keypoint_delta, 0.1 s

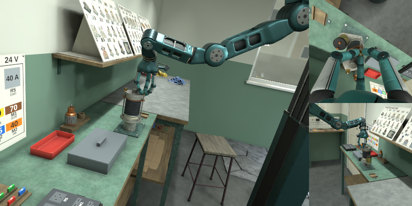R -2 249 916, 0 100 0, -17 0 -99, 8, tips 0 -12 151, 11 6 152, -10 6 152. Base. Camera 462, 6 31 95, 98 -18 0

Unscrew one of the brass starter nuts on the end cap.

R501499500488500496512500506t500517490i476486483m523487483 B500500500
